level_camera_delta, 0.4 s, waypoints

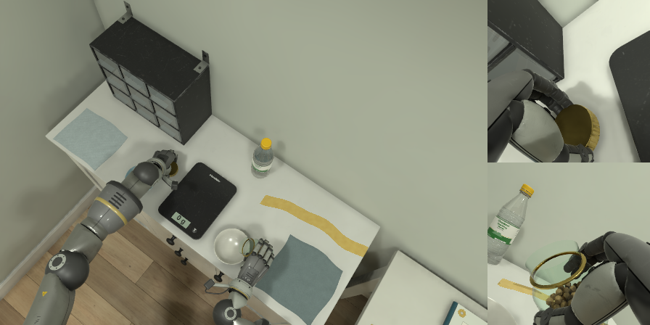R 88 1092 204, 25 70 66, 50 -68 54, 52, tips 20 5 104, 16 69 105, 3 69 106, -11 69 102, -25 61 91. L -186 1164 481, 0 100 2, -28 2 -96, 45, tips 12 -10 104, 16 -67 105, 2 -68 106, -11 -62 102, -23 -63 92. Camera 1991, 4 92 40, 100 -5 0

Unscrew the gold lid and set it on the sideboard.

R500508499494501495485t499553480i500467491m501479494r501493499l502498500 L500512501500500500485t504452480i501530491m502518495r501506499l500500500
